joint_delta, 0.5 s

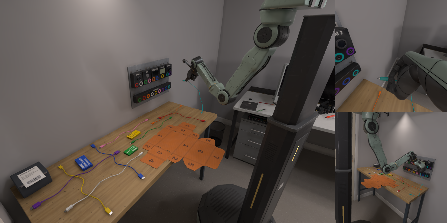R joints -1 21 106 -23 -86 69, 726 -50 274, 44 21 -87, 42 -91 -1, 0, tips 23 49 130, 25 63 132, 8 54 76, -13 52 67. Torso joints 763. Base. Camera -363 879 689, 74 -50 -45, -56 -83 0

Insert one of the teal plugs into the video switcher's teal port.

R456580250410589665500t505531476i507471474m500500500r500500500 B500500500
